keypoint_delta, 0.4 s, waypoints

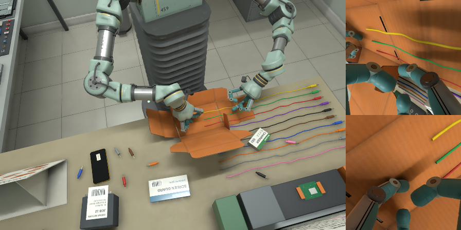R 20 930 487, 30 95 1, 64 -19 -74, 11, tips 0 2 144, 17 10 109, -17 9 108. L 221 901 531, -60 69 -40, 58 72 38, 10, tips 0 0 147, 17 -9 108, -17 -10 108. Base. Camera 944, -6 87 49, 100 7 0

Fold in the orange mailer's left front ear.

R498512503483504519509499489t500466513i500500500m500500500 L508514589484499527475491532t500500500i499500500m500500500 B500500500
